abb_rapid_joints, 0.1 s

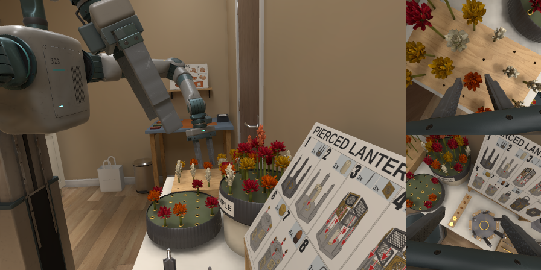R joints 103 79 -83 125 -85 84 -158, 515 -390 417, 34 16 -93, 43 -90 0, 128. L joints 91 50 -123 115 70 -50 25, 541 247 101, 14 -15 -98, -74 -67 0, 53. Torso joints 842. Base. Camera 613 -780 475, -8 97 -23, 100 7 -5
T_ROB_R: MoveAbsJ [102.8,78.5,-83.0,125.1,-85.0,83.7,-157.9], vmax, fine, tool0;
T_ROB_R: g_MoveTo 128.0;
T_ROB_L: MoveAbsJ [91.2,49.5,-123.0,115.4,69.6,-49.8,24.7], vmax, fine, tool0;
T_ROB_L: g_MoveTo 52.5;
Set_torso [842.1];
Set_base [0.0,0.0,0.0];

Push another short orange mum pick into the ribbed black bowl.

T_ROB_R: MoveAbsJ [102.8,78.5,-83.0,125.1,-85.0,83.8,-157.9], vmax, fine, tool0;
T_ROB_L: MoveAbsJ [91.2,49.5,-123.0,115.4,69.9,-49.9,24.7], vmax, fine, tool0;
T_ROB_L: g_MoveTo 33.5;
Set_base [0.1,0.1,0.0];
